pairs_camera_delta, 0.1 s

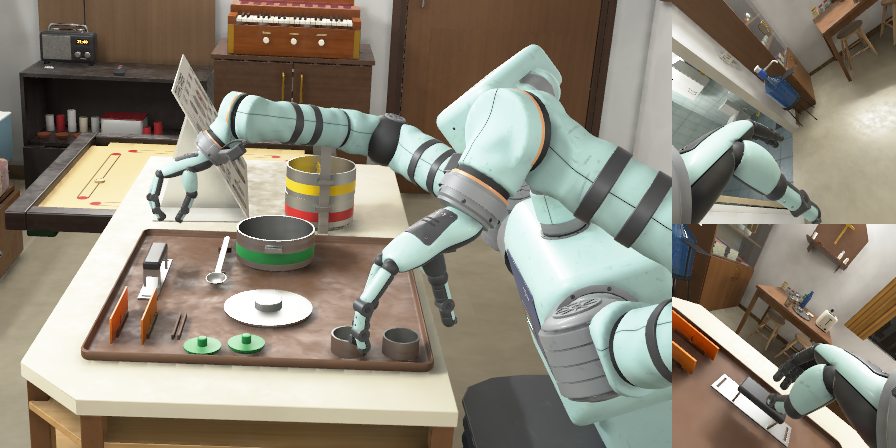R -272 -15 1594, -15 98 14, -99 -14 -7, 15, tips 12 26 104, 20 54 105, 5 53 105. L 63 93 881, -5 95 32, 86 -13 50, 81, tips 13 10 103, 18 -89 104, 3 -90 105. Base. Camera 640, 5 -94 -33

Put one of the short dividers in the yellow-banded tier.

R: position x=-14 y=+28 z=-42 rotation rx=-1.7 ry=+0.4 rz=+0.4 grip=-1 thumb thumb_x=+0 thumb_y=+1 thumb_z=+0 middle middle_x=+0 middle_y=+0 middle_z=+0 | L: position x=+0 y=+0 z=+0
